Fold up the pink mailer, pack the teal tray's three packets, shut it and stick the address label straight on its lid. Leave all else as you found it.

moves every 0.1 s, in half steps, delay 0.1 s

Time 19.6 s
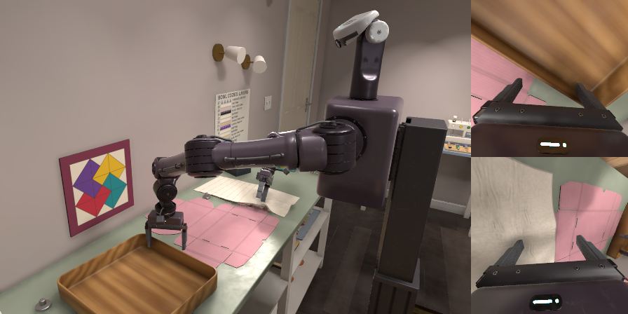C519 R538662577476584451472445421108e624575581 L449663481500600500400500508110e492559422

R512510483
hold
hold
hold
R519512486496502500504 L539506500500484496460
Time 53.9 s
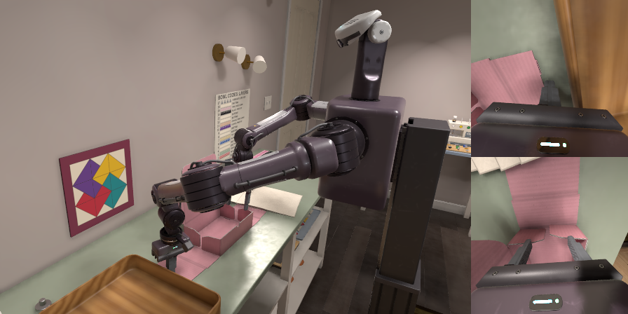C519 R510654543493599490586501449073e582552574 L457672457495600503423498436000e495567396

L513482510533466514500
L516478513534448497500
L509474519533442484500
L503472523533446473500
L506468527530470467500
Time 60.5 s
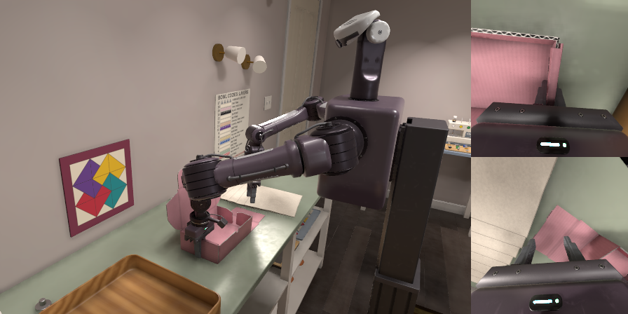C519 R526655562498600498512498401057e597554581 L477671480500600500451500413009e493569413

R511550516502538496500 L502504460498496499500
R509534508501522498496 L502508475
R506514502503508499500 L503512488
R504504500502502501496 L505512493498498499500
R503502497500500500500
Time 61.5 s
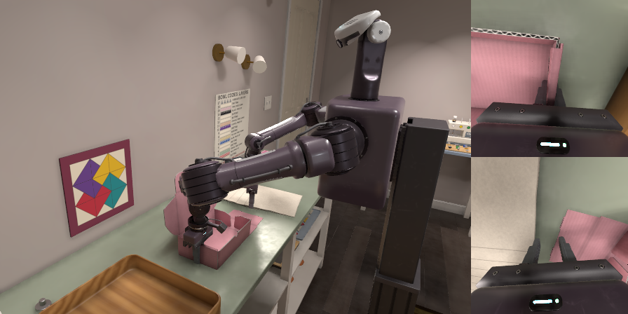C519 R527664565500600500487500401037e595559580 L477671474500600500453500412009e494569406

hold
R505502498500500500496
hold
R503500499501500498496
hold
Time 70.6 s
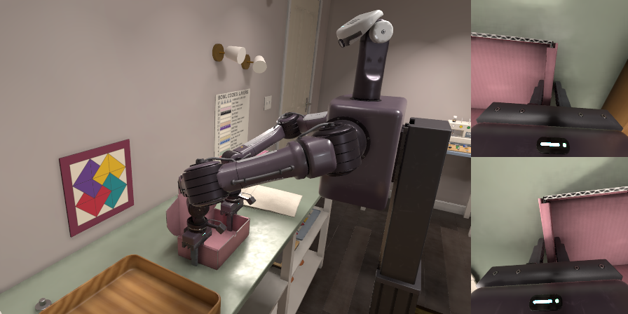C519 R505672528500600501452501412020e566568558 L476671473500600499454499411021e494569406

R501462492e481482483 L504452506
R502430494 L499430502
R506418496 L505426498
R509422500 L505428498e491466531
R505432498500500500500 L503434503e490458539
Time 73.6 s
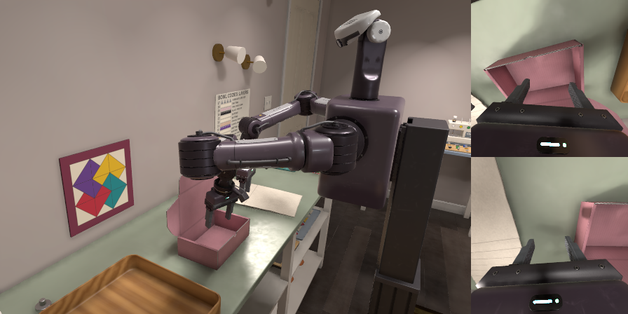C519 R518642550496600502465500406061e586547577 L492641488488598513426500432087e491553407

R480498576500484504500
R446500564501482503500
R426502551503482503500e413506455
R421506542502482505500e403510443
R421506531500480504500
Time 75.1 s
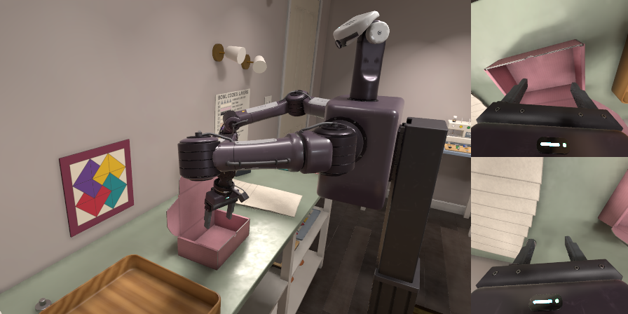C519 R492642577488599501489500401061e577547572 L493641489489598513426500432089e492554408

R519512476497492497500 B502476496
B503472495
B503467495
R515508476 B504462494
B504458493
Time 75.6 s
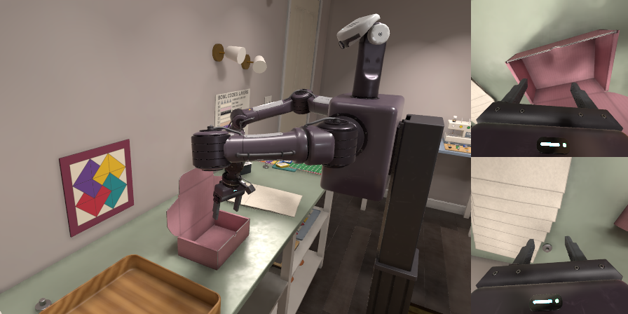C519 R500642591489599501489500401061e584547585 L499641504489598513425500433089e496554423

R514508489 B504455493
R512508498498500499500 B504451492
R508506508 B505447491
R506504516500504500500 B506443491
R505504519500504500500 B506441491
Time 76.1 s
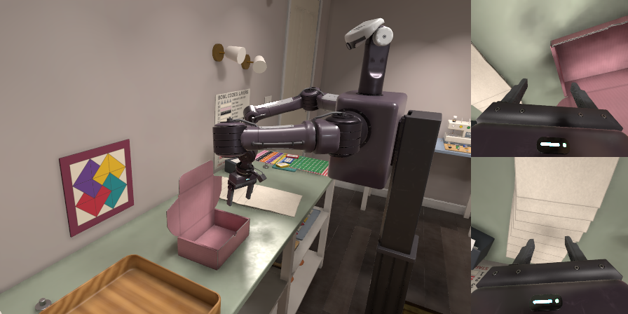C519 R517642620489599501487500401061e597548609 L513641534489598514423500436089e506554452

R505502519502504501500 B506439489
B507437488
B507435489
L504500502 B507434489
B507434489
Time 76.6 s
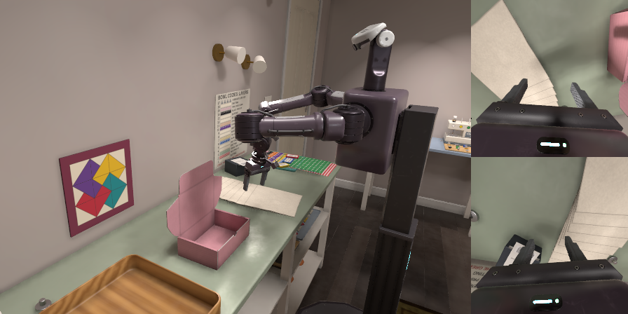C519 R538642658489599502481500402061e617548640 L530642570490599514421500439089e521554489

B507433489
R507500499 B507434489
B507434489
B507435490
B507436490
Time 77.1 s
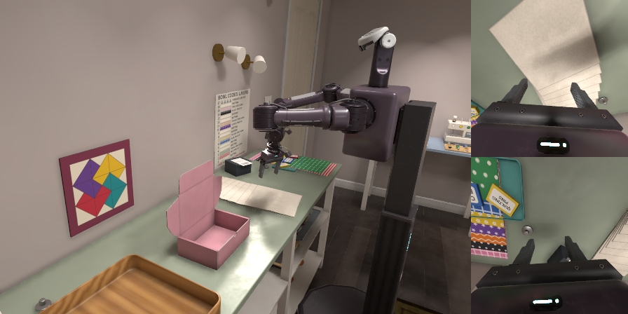C519 R562642695489599503477500403061e640548674 L550642608490599514418500442089e537554527

B507438490
B507440491
R508502497 B507443492
B507446492
B507450492
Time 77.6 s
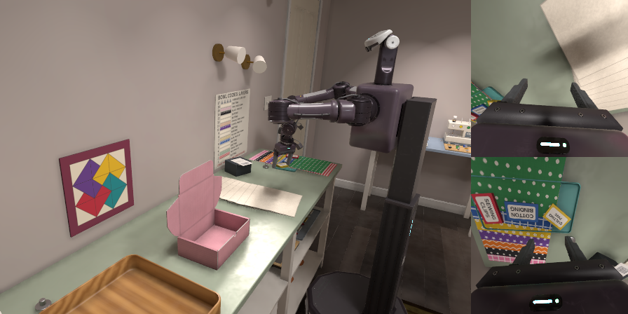C519 R585642728489599503473500404061e663548704 L570641640491598515416500445089e555554561

B506453493
B505457493
B504461494
B504466495
B504470495
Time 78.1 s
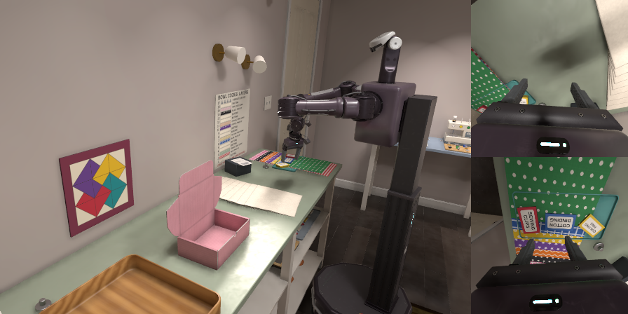C519 R601642749489599504471500404061e680548726 L584642662491599515415500448089e568554586

B503475496
B502480497
B501486498
B501491498
B500496499
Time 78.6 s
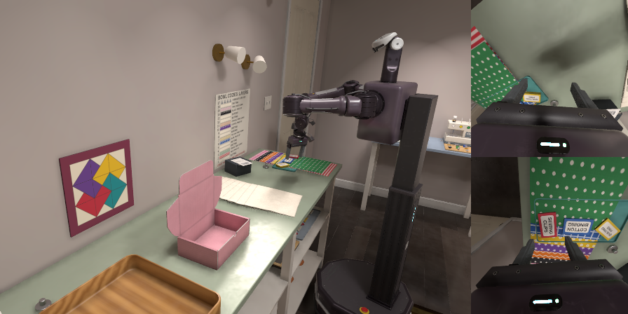C519 R611642761489599504470500405061e689548737 L593642675491599515414500449089e575554598

hold
hold
hold
hold
hold
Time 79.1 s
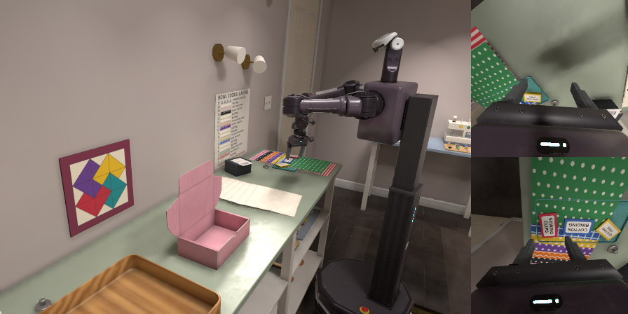C519 R611642761489599504469500405061e690548738 L593642675491598515414500449089e575554599

hold
hold
hold
R509510500 L499506537
R509518500 L495514576
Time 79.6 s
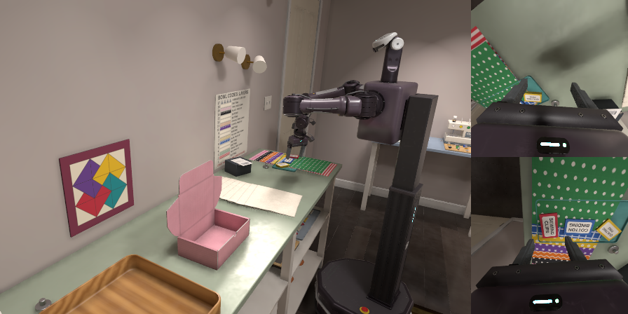C519 R611642762489599504469500405061e690548738 L593642676491598515414500449089e576554599

R510522502 L494518593
R512522503 L494516593
R512520498 L494514589
R511518496 L494518585
R508516497499500502500 L496526579502502501500
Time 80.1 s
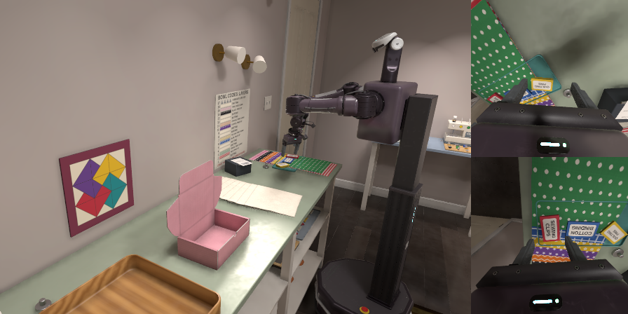C519 R612648762489599504469500405061e690551737 L590646702492599514414500449089e582557620

R509516500 L498530571
R511512500 L498520545
R510506498 L502508516
hold
hold
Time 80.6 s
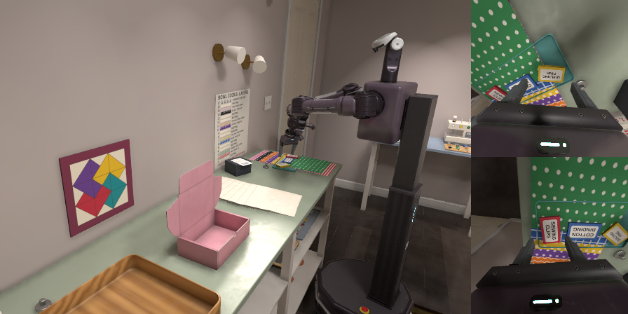C519 R612650763488599503469500405061e690552737 L588651715492598515414500450089e592560633

R508502497
hold
hold
hold
R509502500 L506500496
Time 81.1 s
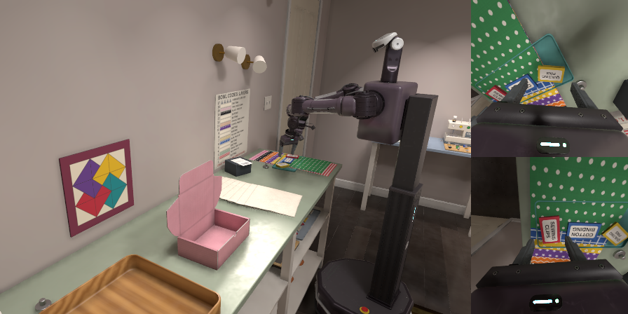C519 R611650762488599503469500405061e690552737 L588651714491598515414500450089e591560633

R511502500 L507500494
hold
hold
hold
R502530496499500497500 L498528506496498498497e525514528
R497560497498500495500 L491558511493498497500
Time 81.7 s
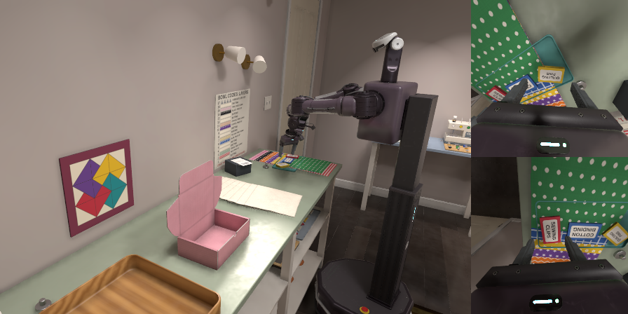C519 R612650763488599503469500405061e690552737 L588651714491598515414500450089e591560633

R497572497499500493500 L491568511493498497500
R504568495500500496500 L495564507494498498500
R513552490e433556434 L500548500
R517534490e444544443 L504526495
R517516486501500498500e456528450 L508514492
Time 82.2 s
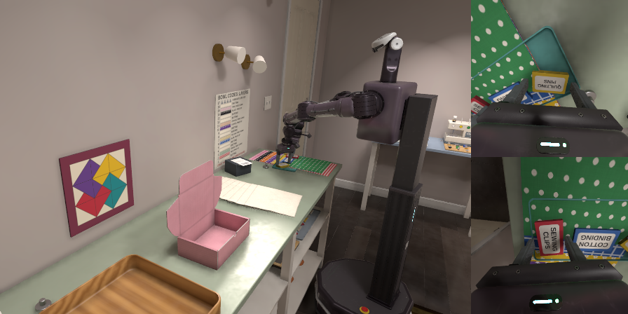C519 R608667763492600502470500405061e678564728 L585667717494599510414500448086e602568642

R518506479e465524461 L506510492
R517502486e469524460 L505506493
R522510490 L508506492
hold
hold
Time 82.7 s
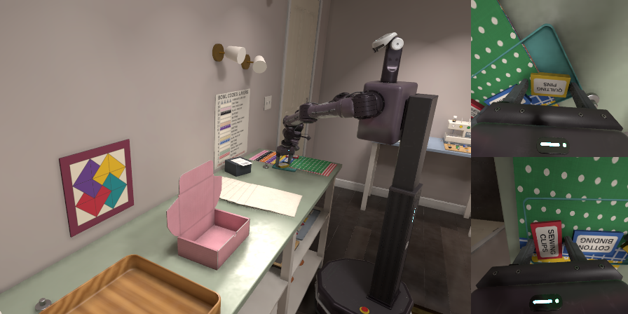C519 R608669762493600503470500405061e676566726 L585670718494599510414500448086e604570643

hold
R524502491500500500490 L506498492498500499485
R524502491
L508500491
hold
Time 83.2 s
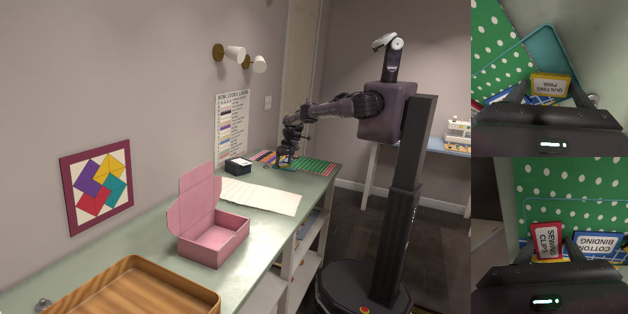C519 R608670762492600503470500405061e676566726 L585670718494599510414500448086e605570644

hold
hold
L507498490
R521494492 L507492490499500502497
R521486492 L506482492
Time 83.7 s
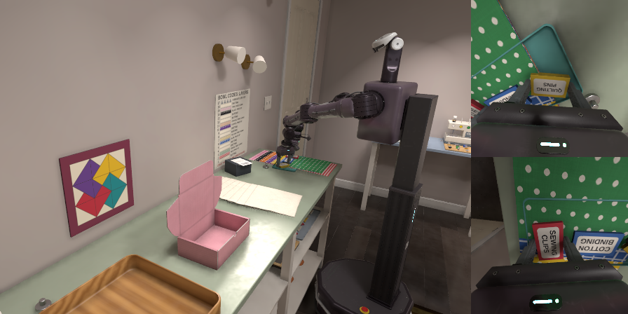C519 R608670762492600503470500405053e676566726 L585670718494599510414500448073e605570644

R519474491 L508472492500500500500
R518464493 L508464492
R518456495 L505454493
R518454495 L505452493
R516472494 L507468494
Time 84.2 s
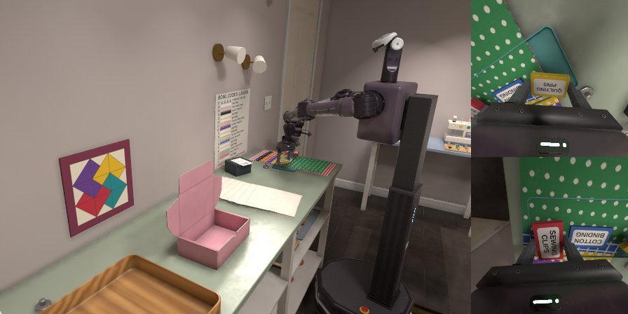C519 R608661762492600503470500405053e680560730 L585661718494599510414500449073e600565641

hold
R513502495
hold
hold
hold
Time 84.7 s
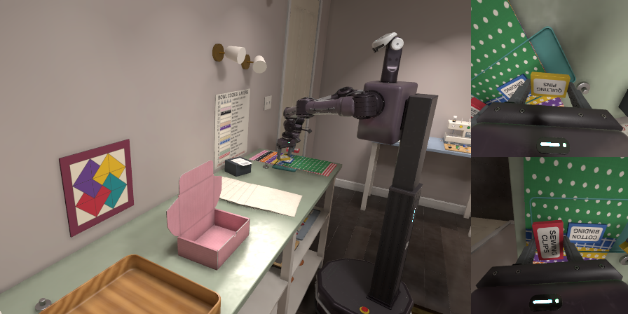C519 R608657762492600503470500405053e681557731 L585657718494599510414500449073e599563641

hold
R516502494
hold
hold
R518474473500502500500 L505472474500506500500
R523448451 L505446452500516500500e450468454
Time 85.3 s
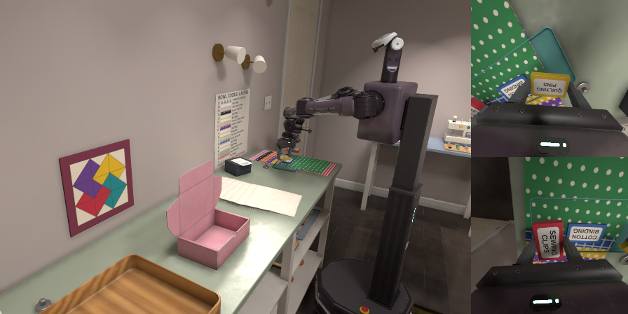C519 R608657762492600503470500405053e681557731 L585657718494599510414500449073e599563641

R530446437500506500500 L503444434500530500500
R527460427500508500500 L506458426500544500500
R526476424500508500500 L506474422500550500500
R525490422500508500500 L505488417500552500500
R528496421498508499500 L504494417498552499500
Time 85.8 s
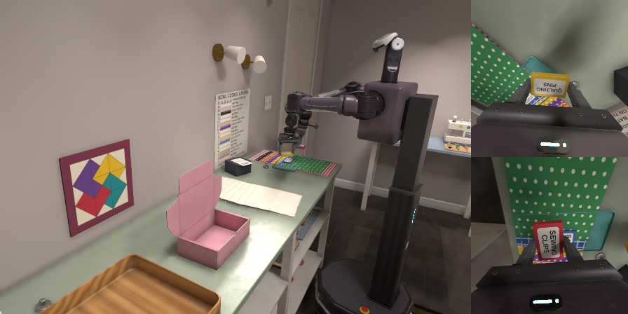C519 R614645742492600504464501407053e693550739 L586645698497599513401500483073e583554622

R528498421498508499500 L506496415498552499500e473486427
R527498418499508502500 L506496415500552500500e475484428
R529498419500508500500 L506496415500552500500
R529496419500508500500 L507496414498552499500
R527498418500508500500 L506498415498552499500
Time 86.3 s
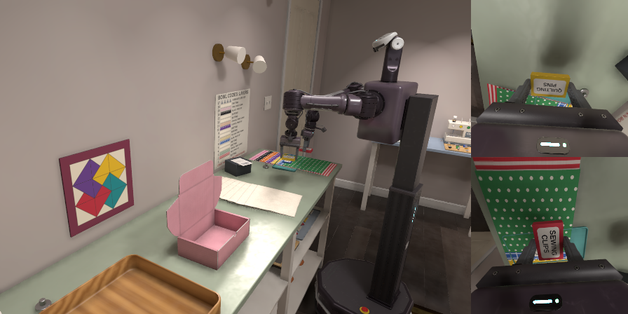C519 R619644722492600504457500410053e696551740 L586644677503599513404499529073e576549600

R526498420500510500500 L504498417499550502500
R526498426498508499500 L506496422499546502500
R518500453498504499500 L506498450498530499500
hold
hold
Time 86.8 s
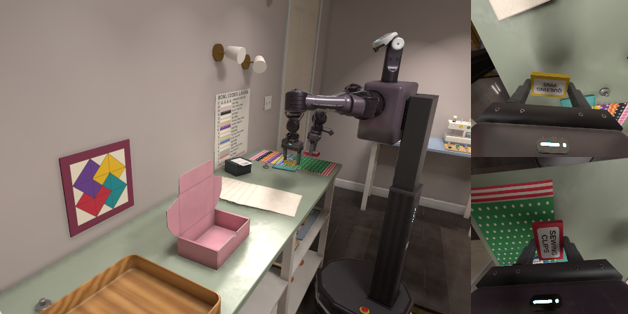C519 R625643702492600505451501413053e693553739 L586643656508599510425499566073e575546582

R505502504
hold
hold
hold
L503500497
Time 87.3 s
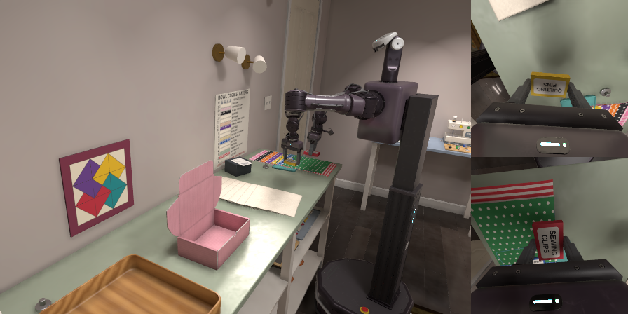C519 R625643702492600504451500413053e693553739 L586643657508599509425500566073e575546582

hold
hold
hold
hold
B500501500
B500504501
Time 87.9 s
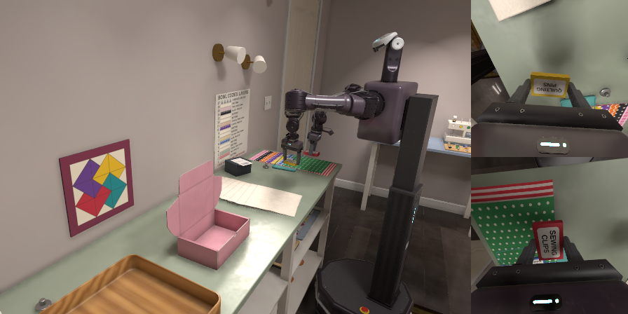C519 R625643702492600504451500413053e693553739 L586643656508599509425500566073e575546582

L504500500 B499509502
B498515503
B498520503
B498524504
B497528505
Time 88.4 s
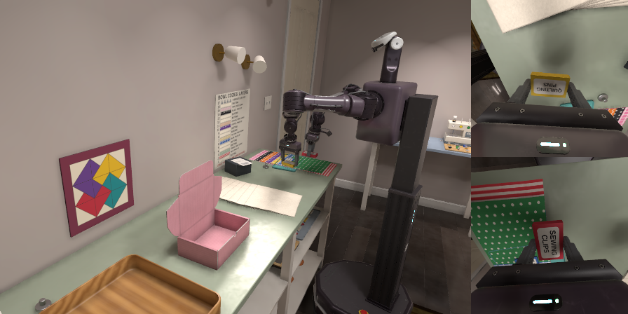C519 R620643696492600504452500412053e688553734 L581643649508599509424500565073e571546576

B496533506
B496537507
B496540508
B495544509
B495547509
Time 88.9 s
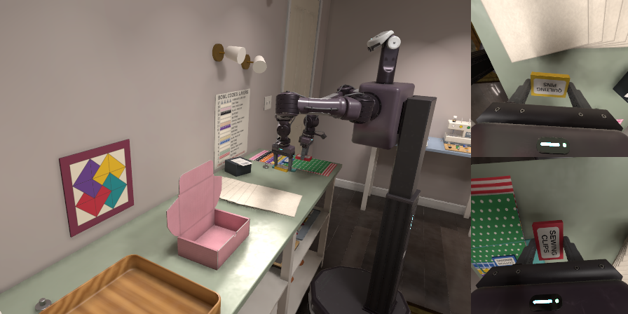C519 R606643677492600504454500411053e674553718 L569643630508599510422500563073e561546557

B494550509
B494553510
B494556511
B493558511
B492559511
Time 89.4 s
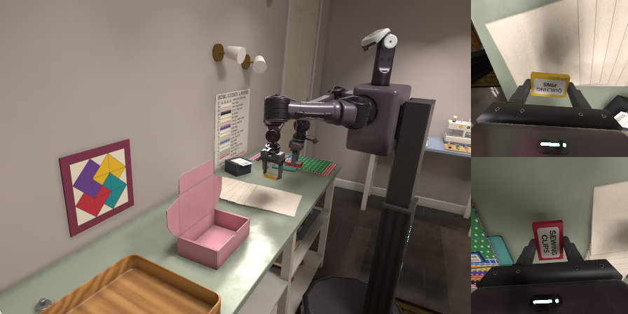C519 R587643649492600504458500409053e654553693 L552643600507599510420500560073e547546528

B492561511
B493562511
B492562511
B492562512
B492563512
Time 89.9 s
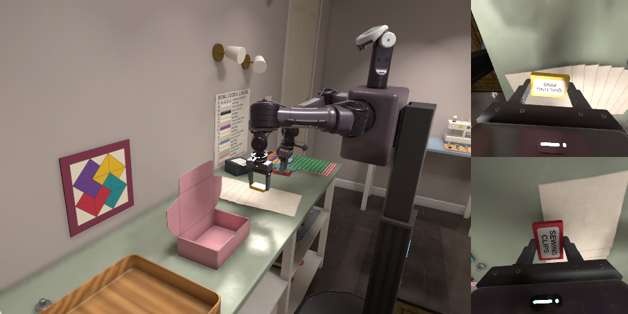C519 R566643616492600504462500408053e630553662 L533643565507599510417500556073e532546493

B493563511
B493561511
B493560511
B493558511
B494556511
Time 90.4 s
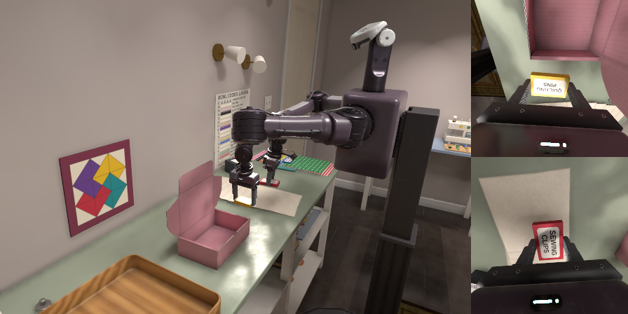C519 R546643581492600503466500406053e608553630 L516643529506599511415500553073e518546457

B494554511
B494552510
B494549510
B494545510
B494542509
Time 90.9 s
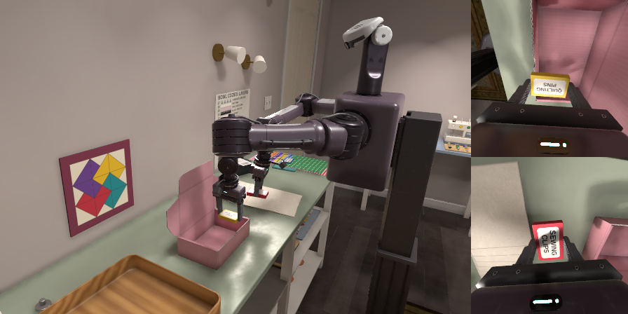C519 R532643555492600503469500405053e590553602 L503643502506599511413500550073e507546425

B495538508
B496534507
B497530506
B498526504
B499521503
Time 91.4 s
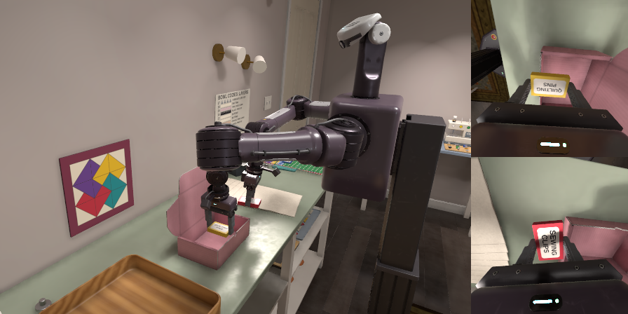C519 R522643533492600503472500404053e579553582 L495643479506599511412500547073e502546400

B500516503
B500512502
B500507501
hold
hold
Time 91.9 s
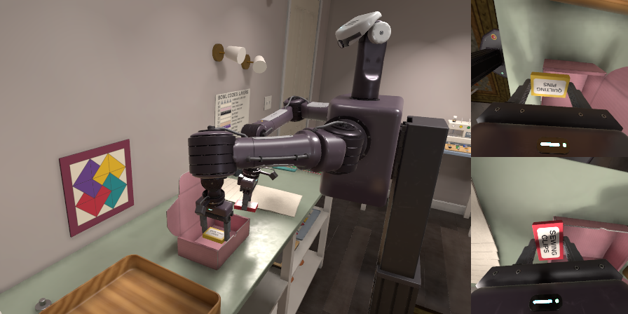C519 R518643523491600503473500404053e575553574 L492643470506599511411500546073e499546391

R465492485500508500500e458484462 L486492533
R425488467500518500500e427478431 L466490564
R407494458500520500500 L460508568
R417512460500520500500 L466532553
R451548472500518500500 L483558530
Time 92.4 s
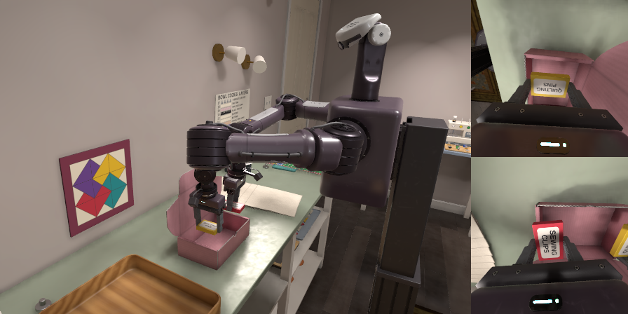C519 R502642518492600503462500408053e564550564 L484643483506599511411500546073e496547402

R486584487500514500500 L501580507e495542561
R503600497500508500500 L507588499e498548556
R506600501 L505586498e500552555
R507578499 L504570495e502544551
R507548499e492542468 L502546494
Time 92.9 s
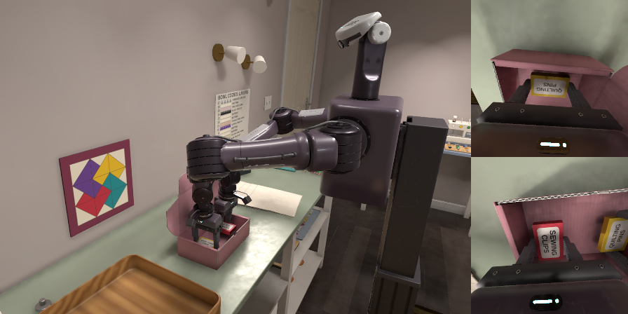C519 R497665515493600504453500411053e558562553 L483665485506599511411500546073e495556411

R507524499 L502524496
R509514500500500500505 L506512496500502500508
L505506498
hold
hold
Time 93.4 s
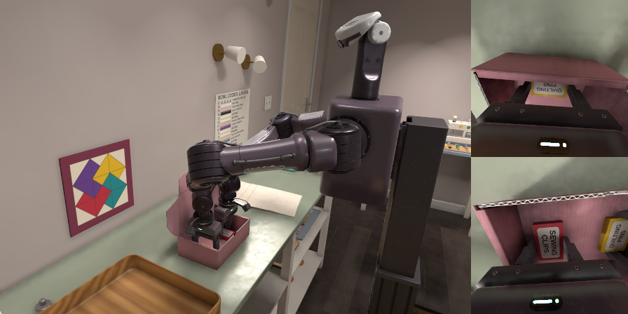C519 R497670515492600504454500411053e559567552 L483670485506599511412500547073e495559413

L504500495
hold
R507498499 L504496495
R507478499 L503476497
R506452501 L503454497
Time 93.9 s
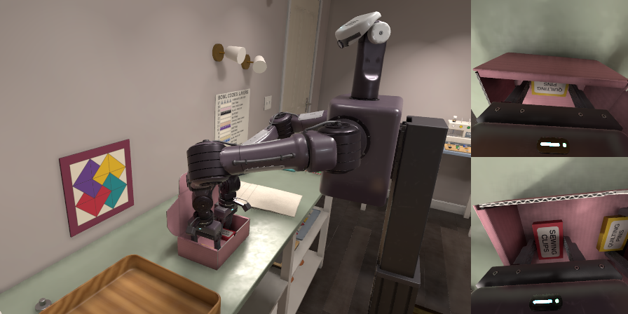C519 R497669515492600504454500411058e559566552 L483669485506599511412500547081e495559413

R505422498 L505430498
R507402499 L506414496
R518392510e500450511 L506410492e497460512
R530398526e513448525 L504418480
R548434560 L499440452
